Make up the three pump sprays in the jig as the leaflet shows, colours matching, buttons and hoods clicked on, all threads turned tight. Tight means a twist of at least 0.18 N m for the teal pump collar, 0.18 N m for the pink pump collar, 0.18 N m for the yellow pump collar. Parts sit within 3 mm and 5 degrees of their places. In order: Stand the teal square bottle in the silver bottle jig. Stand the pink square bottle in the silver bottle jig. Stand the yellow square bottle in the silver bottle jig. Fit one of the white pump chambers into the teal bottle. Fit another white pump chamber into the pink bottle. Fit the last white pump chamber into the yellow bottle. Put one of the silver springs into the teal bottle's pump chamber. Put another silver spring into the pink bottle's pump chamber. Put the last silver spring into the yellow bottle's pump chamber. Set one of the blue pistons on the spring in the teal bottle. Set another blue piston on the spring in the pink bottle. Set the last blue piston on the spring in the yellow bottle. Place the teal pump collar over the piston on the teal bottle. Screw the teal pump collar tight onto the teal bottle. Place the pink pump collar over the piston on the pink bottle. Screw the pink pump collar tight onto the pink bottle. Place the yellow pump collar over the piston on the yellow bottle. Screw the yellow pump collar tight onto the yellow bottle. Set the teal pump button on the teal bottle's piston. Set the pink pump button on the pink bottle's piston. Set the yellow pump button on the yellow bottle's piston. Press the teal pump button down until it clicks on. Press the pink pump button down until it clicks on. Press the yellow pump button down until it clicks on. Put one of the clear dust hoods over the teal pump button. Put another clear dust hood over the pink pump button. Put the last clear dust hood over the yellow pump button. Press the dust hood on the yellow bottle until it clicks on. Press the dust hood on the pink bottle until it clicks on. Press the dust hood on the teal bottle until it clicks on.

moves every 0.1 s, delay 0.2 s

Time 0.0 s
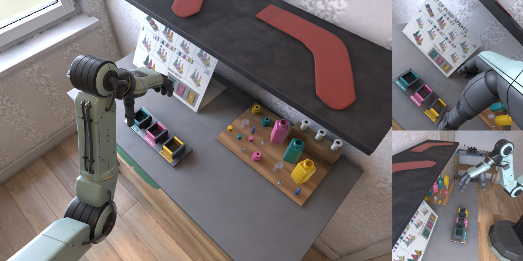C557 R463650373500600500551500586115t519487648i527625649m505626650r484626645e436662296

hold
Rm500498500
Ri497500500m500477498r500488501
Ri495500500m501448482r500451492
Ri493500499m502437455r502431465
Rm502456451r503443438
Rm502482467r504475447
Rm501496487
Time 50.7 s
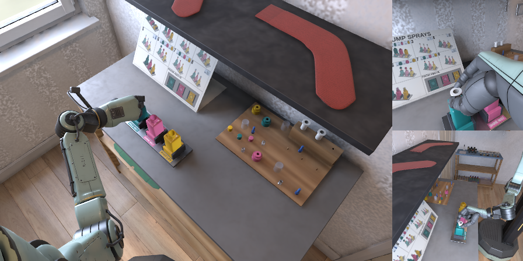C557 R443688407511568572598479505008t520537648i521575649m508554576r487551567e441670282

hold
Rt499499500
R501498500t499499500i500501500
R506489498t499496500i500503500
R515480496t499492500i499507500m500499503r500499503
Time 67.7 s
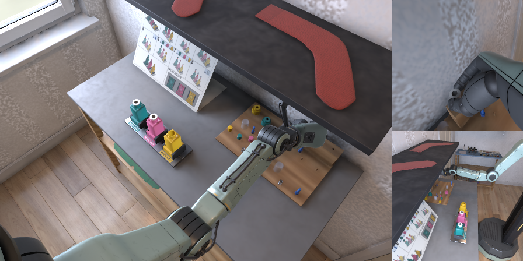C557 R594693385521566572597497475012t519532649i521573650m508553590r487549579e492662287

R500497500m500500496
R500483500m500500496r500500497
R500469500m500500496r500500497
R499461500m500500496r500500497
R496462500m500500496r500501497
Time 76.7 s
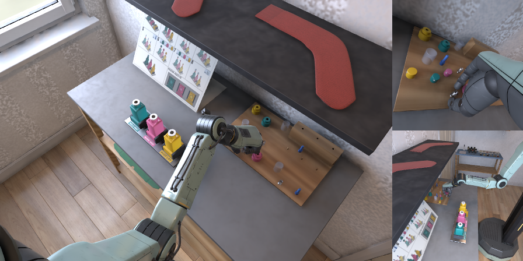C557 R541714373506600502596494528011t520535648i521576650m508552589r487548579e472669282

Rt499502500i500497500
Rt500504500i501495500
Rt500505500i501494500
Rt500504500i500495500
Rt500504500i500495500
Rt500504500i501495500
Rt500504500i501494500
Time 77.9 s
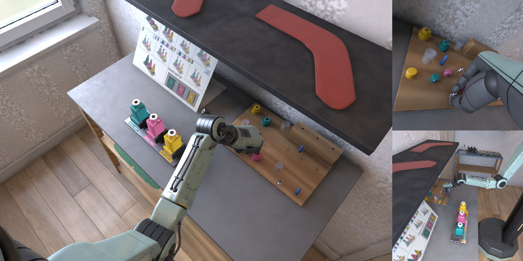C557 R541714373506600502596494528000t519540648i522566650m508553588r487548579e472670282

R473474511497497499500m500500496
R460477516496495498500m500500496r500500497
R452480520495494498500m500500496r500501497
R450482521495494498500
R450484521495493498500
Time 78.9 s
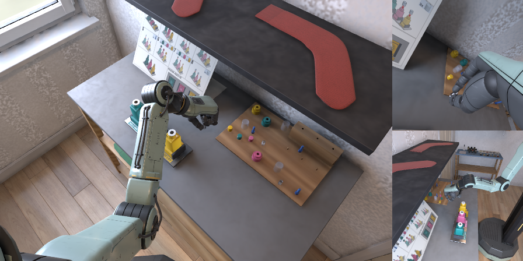C557 R500694389514599490589492545000t519541648i522567650m508554578r487551570e458665296

R450486520496494498500
R450486520496493498500
R449486519495493498500
R448487518495494498500
R448491517496494498500
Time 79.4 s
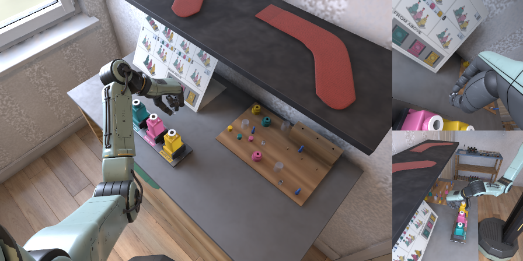C557 R472686400520597484582492556000t519541648i522567650m508554578r487551570e447657309

R449493515496494498500
R456498512497496499500
R466502510499498500500
R481503506
Rt502507499
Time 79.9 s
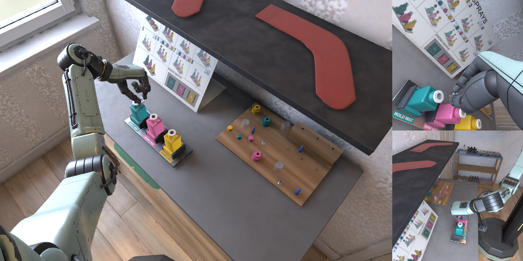C557 R446683408526594479576494564000t519541648i522567650m508554578r487551570e434646318

hold
hold
R501502499499500501500
R502504500
R502503501
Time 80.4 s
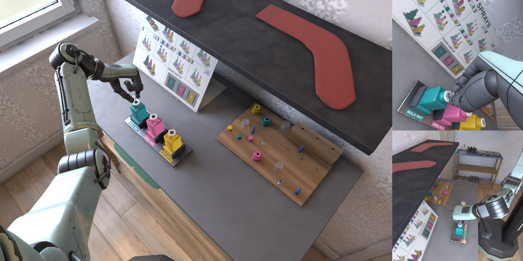C557 R443683409525594479576494564000t520541649i522567650m508554578r487551570e433646318

R500502501
R499501500502500502500
R500501499504500504500
R502501498508500506500
R504501496512500509500
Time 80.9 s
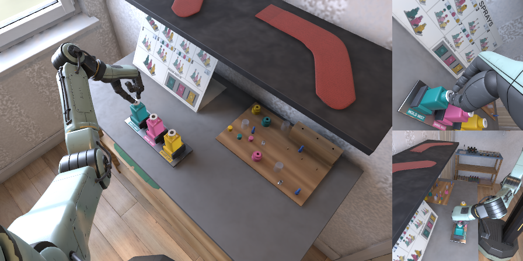C557 R443685409523595480576495564000t520541649i522567650m508554578r487551570e434647317

R505501495513500511500
R505501494512500510500
R503502496509500507500
R502502498505500504500
hold
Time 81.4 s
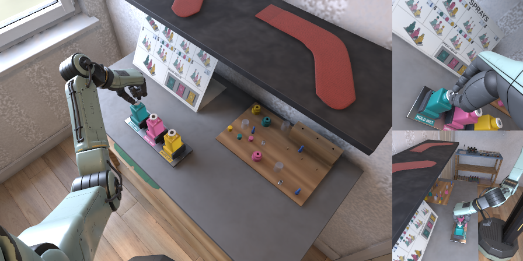C557 R444685408507600501577495564000t520541649i522567650m508554578r487551570e441658306

hold
R500501500500500500500t502505499i501495499
Rt500502500i500498500
Rt500499500i500500499
Ri500500499
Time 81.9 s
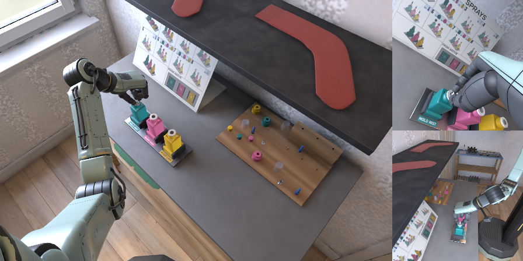C557 R444686408504600504577495563000t520541649i522568651m508554578r487551570e441659305

Rt500499500i500501500
Rt500498500i500501500
Rt500496500i500503500
R500499499t500492500i499508500m500500502r500499503
R503492499t500491500m500501504r500498506
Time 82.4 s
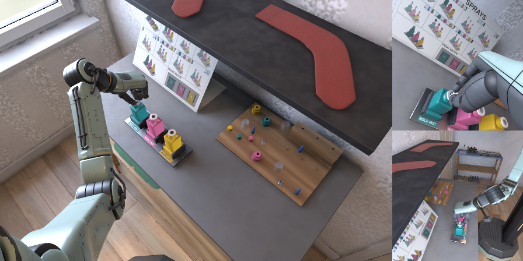C557 R445686408504600503577495563002t520540649i522569650m508554578r487551570e441659305

R509485498t500493500m500499507r500499506
R524488495t500499500m500500505r500499506
R539497491t500503500
R548505488t500504500m499500503r500499503
R550509488
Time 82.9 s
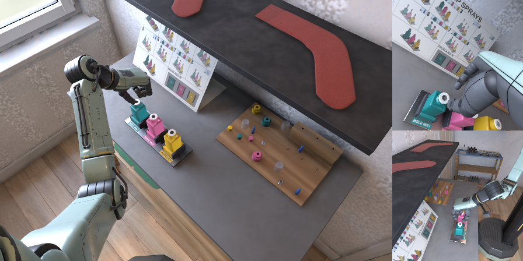C557 R452681406504600504577494563015t520532649i521577650m508553585r487549578e445660303

R550511488
R550512488m500500502
R550512488
R549512488m500499502
R549512488
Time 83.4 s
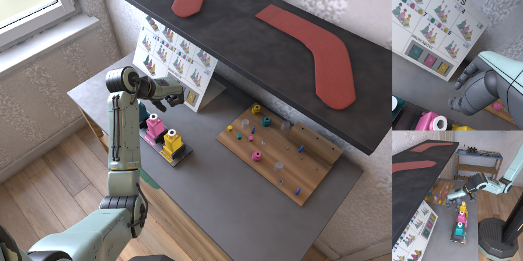C557 R479687400504600503577495564011t520535649i521577650m508553588r487548580e457665295

R550512487
R550512487
R549512487
R549513488
R550512488
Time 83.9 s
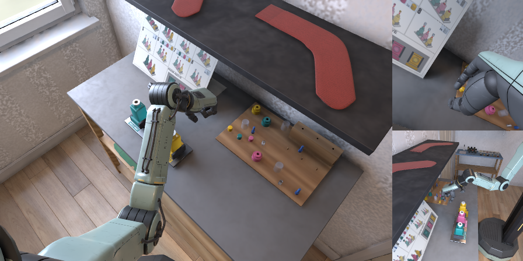C557 R507694393504600503577495564011t520535649i521577650m508552590r487548580e466668289

R549512488
R549511488
R549512487
R549513487
R549513488
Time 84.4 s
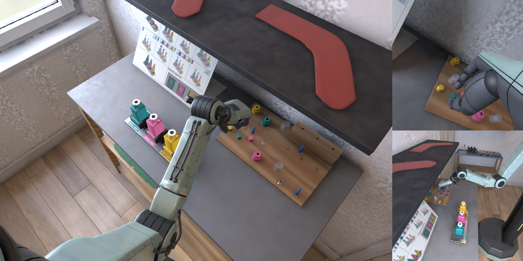C557 R531700387504600503577495564011t520535649i521577650m508552590r487548580e474667287

R548512489
R541512490
R531510492
R517505496
hold
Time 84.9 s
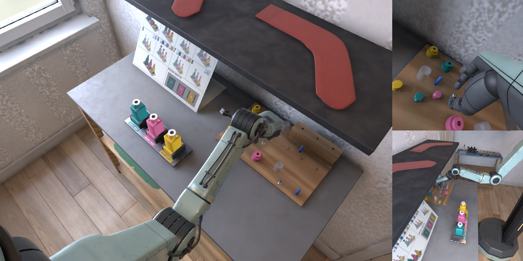C557 R559708380504600503577495563011t520535649i521577650m508552590r487548580e486664287

hold
hold
R500500500
hold
R499504501
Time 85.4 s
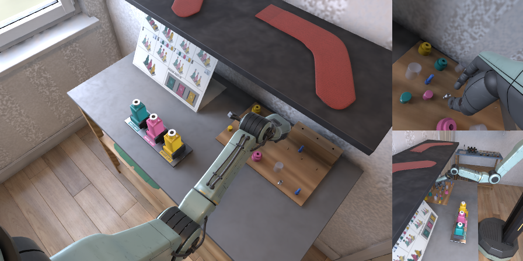C557 R562708379504600503577494563011t520535649i521577650m508552590r487548580e486664287

R497511503
R496514503
R498513502
R499508501
R500503500
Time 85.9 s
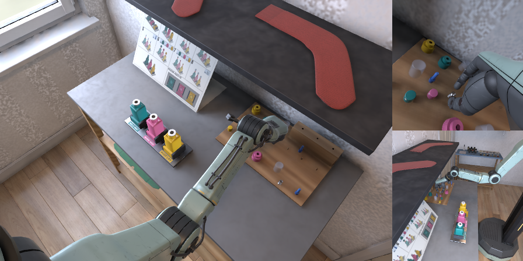C557 R561714380504600503577495563011t520535649i521577650m508552590r487548580e486664287

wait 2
R500500500
Rt500503500i500495500
Rt500505500i501494500
Rt500505500i501494500
Rt500505500i501494500
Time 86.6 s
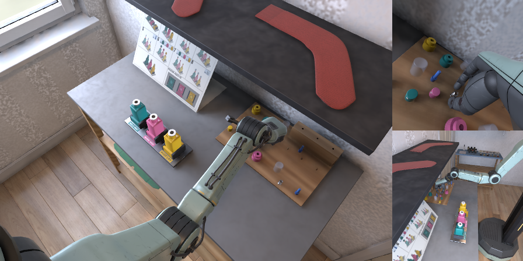C557 R561714380504600503577494563006t520538649i521574651m508552590r487548580e485664287

Rt499504500i500494500
Rt499504500i500494500
Rt500502499i500496499m500500499
Rt501506498i501493497m500500497r500501497
R498494500t501507498m500500496r500500496
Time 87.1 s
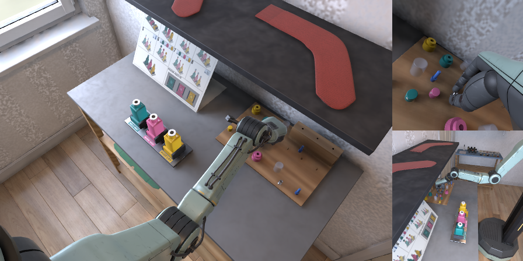C557 R561714380504600504577494563000t519541649i521568651m508552590r487548580e485664287

R493483500t501509498i501492498m500500496
R480476502499500499500i501493498m500500496r500500497
R464475504498499497500i501492498m500500496r500500497
R453478507497498496500
R448482507496498497500m500500496r500501497
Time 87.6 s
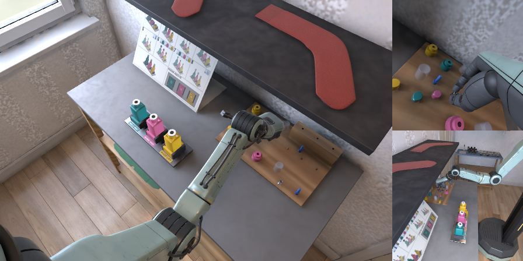C557 R552705381507600503577493564000t519542649i522568651m508552583r487549574e481666286

R447484508495498497500
R447485507495498497500
R447485507496499497500m500501498r500501498
R447486507496499497500
R446486507495498497500
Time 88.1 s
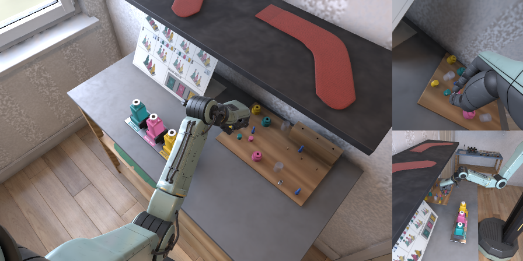C557 R527697384513599496574493567000t519542649i522568651m508552579r487550571e471668286

R446486507495498497500
R447486508496498497500
R447485508496498497500
R446485507495499498500
R446487507495499498500
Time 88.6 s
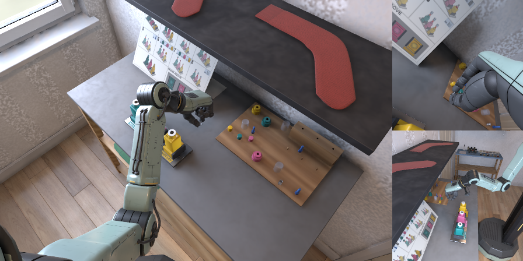C557 R495688388521597489571492570000t519542649i522568651m508553578r487550570e459667291

R446488508496498497500
R446489508496498497500
R451494506496499498500
R459500505497499499500
R473503503
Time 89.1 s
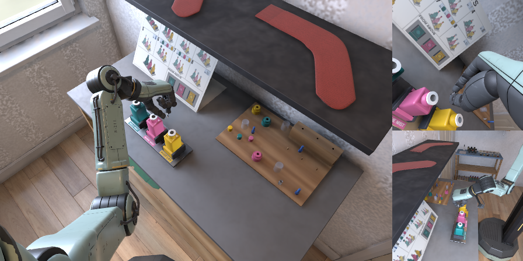C557 R469682391526595483569494572000t519542649i522568651m508553578r487550570e449664298

R489502501500500500500
hold
hold
hold
R502502501
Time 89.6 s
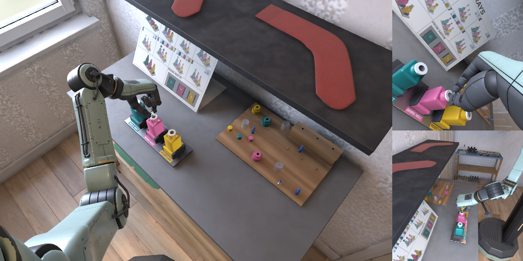C557 R460683392527594482569494572000t519542649i522568651m508553578r487550570e443662300

R503504502500500501500
R502503501
R500502501
R499501500501500501500
R499501500503500504500
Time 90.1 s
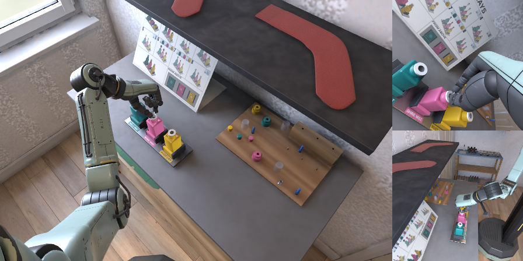C557 R460684393526595481569495572000t519542649i522568651m508553578r487550570e444662300

R502501498507500508500
R505501496511500510500
R506501495512500511500
R505501495511500512500
R503501496508500509500
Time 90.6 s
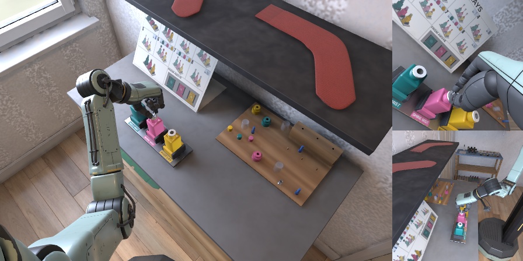C557 R461685393515599494570494571000t519542649i522568651m508553578r487550570e447665296

R502501498504500504500
R501500500502500501500
hold
hold
R500501499t501506499i501494498
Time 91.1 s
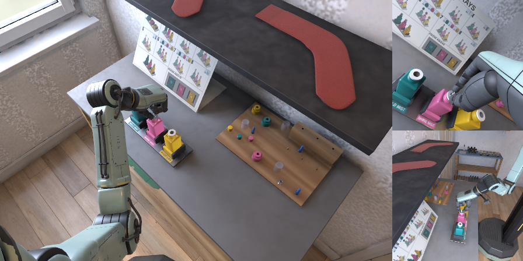C557 R461685392504600504570494571000t519542649i522568651m508553578r487550570e450668288

R500502499t500502499i500498499
Rt500500499i500501500
Rt500499500
Ri500501500
Rt500499500i500501500
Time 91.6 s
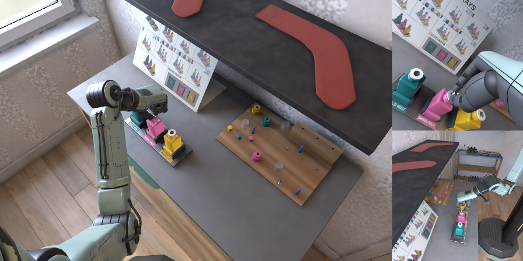C557 R461686392504600504570494571001t519541649i522569651m508553578r487550570e450668288

R500500500t500497500i499503500
R501498500t500493500i499509499m500500502r500499503
R504490499t500490500m500498505r500499506
R509484496t500493500m500500504r500499507
R523487489t500499500m500500503r500499506
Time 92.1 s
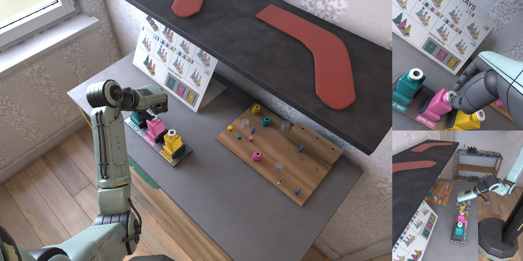C557 R462684392504600504570494571011t519534649i521576650m508553580r487549573e451668289

R537493483500499500500t501503500i499500500m500500503
R545500479i500499500m500500503r500500502
R547504478500499500500t500502500m500500503
R547508478500499500500m500500503
R547510478500499500500m500500503
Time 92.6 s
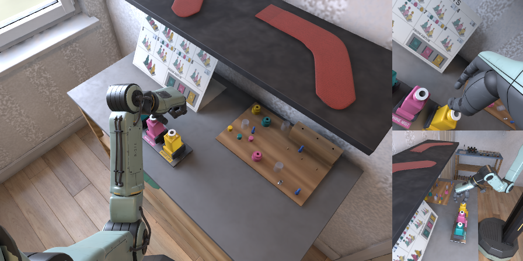C557 R482681382504600504569495572012t520534649i521578650m508552585r487549579e457671282

R546512478500499499500m500500503
R546513477500499499500
R546513477500499500500
R546513478500499499500
R545513478500499499500
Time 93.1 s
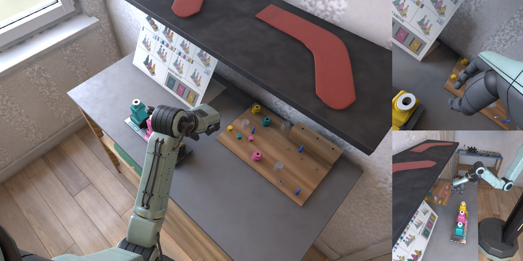C557 R507688370503600504567495574011t519535649i521577650m508552589r487549579e463674271

R545513478500499499500
R546514477500499499500
R546514477
R546513478500499500500
R545513478
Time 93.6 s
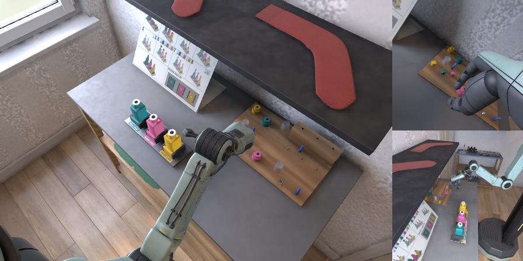C557 R530695359503600504566494575011t519535649i521577650m508552589r487549579e467675266

R545514478500499499500
R545514478500499499500
R546514479500499499500
R545515480500499499500
R538514484
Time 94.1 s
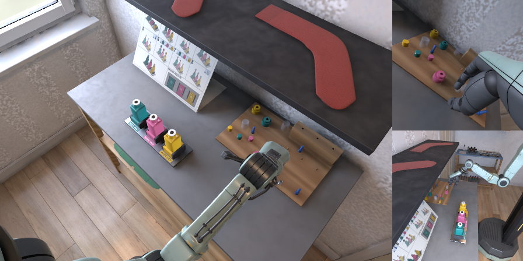C557 R558703345503600505564494577011t519535649i521577650m508552589r487549579e477673265

R528512488
R515507494
hold
R500500500
hold
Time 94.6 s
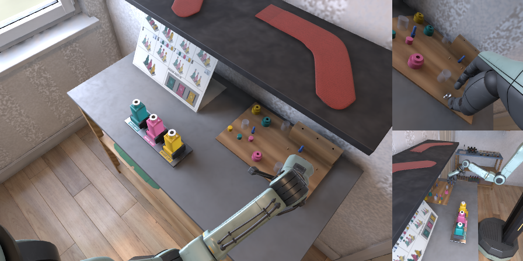C557 R571708340503600505563494577011t519535649i521577650m508552589r487549579e483672266

R500501500
R498507502
R497513503
R497514503
R498511502
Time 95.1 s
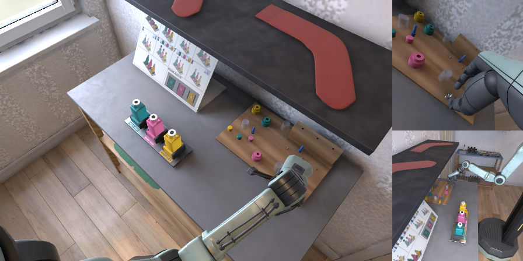C557 R570710340504600505563494577011t519535649i521577650m508552589r487549579e482672265

hold
R500502500
hold
hold
Rt500502500i500499500
